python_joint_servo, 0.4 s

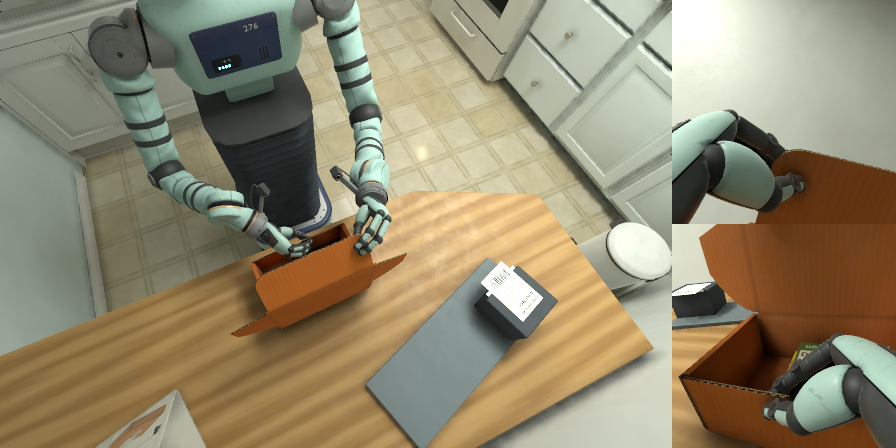R joints 29 14 -19 106 54 -71 71, 515 -8 915, 0 77 -64, 100 0 0, 0, tips 13 34 104, 17 43 105, 5 44 105. L joints 37 12 -12 94 -4 -6 75, 632 60 1113, 63 -78 -3, -55 -41 -73, 0, tips 14 -35 103, 18 -45 105, 4 -44 106. Torso joints 251. Base. Camera 791 -49 1662, -36 15 -92, 38 93 0
right.servo_j([0.498, 0.239, -0.328, 1.842, 0.947, -1.247, 1.245])
right.gripper.move(0.000)
right.move_thumb(0.013, 0.034, 0.104)
right.move_index(0.017, 0.043, 0.105)
right.move_middle(0.005, 0.044, 0.105)
left.servo_j([0.653, 0.205, -0.215, 1.641, -0.062, -0.105, 1.311])
left.gripper.move(0.000)
left.move_thumb(0.014, -0.035, 0.103)
left.move_index(0.018, -0.045, 0.105)
left.move_middle(0.004, -0.044, 0.106)
torso.move(0.251)
base.move(0.000, 0.000, 0.000)

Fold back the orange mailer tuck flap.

right.servo_j([0.500, 0.238, -0.328, 1.840, 0.948, -1.248, 1.246])
right.move_thumb(0.019, 0.064, 0.087)
right.move_index(0.016, 0.025, 0.095)
right.move_middle(0.004, 0.032, 0.098)
left.servo_j([0.654, 0.219, -0.218, 1.459, -0.250, 0.400, 1.105])
left.move_thumb(0.017, -0.062, 0.088)
left.move_index(0.016, -0.024, 0.094)
left.move_middle(0.005, -0.030, 0.097)
